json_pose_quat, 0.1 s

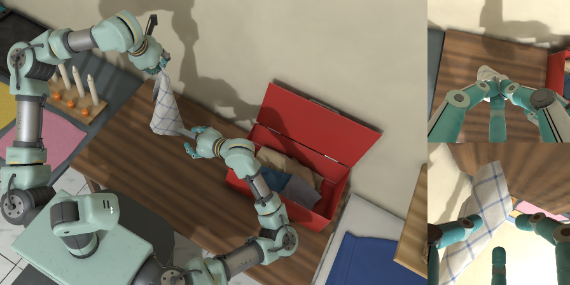R 490 -3 195, 19 81 -55, -97 22 0, 44, tips 0 -30 146, 27 15 146, -26 15 146. L 543 140 392, 49 -8 -87, 54 -75 37, 0, tips 0 9 148, 5 -4 147, -5 -5 148. Base. Camera -84 -304 1232, 49 18 -85, 49 -87 10
{"right": {"position": [0.490, -0.003, 0.195], "rotation": [0.372, -0.548, 0.688, 0.295], "gripper": 0.044, "thumb": [0.000, -0.030, 0.146], "index": [0.027, 0.015, 0.146], "middle": [-0.026, 0.015, 0.146]}, "left": {"position": [0.543, 0.140, 0.392], "rotation": [0.123, 0.909, 0.330, 0.223], "gripper": 0.000, "thumb": [0.000, 0.009, 0.148], "index": [0.005, -0.004, 0.147], "middle": [-0.005, -0.005, 0.148]}, "base": [0.000, 0.000, 0.000]}

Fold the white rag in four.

{"right": {"position": [0.489, -0.002, 0.197], "rotation": [0.376, -0.541, 0.693, 0.293]}, "left": {"position": [0.544, 0.138, 0.392], "rotation": [0.141, 0.875, 0.418, 0.200], "gripper": 0.019, "thumb": [0.000, -0.012, 0.136], "index": [-0.016, 0.009, 0.131], "middle": [0.019, 0.011, 0.130]}}
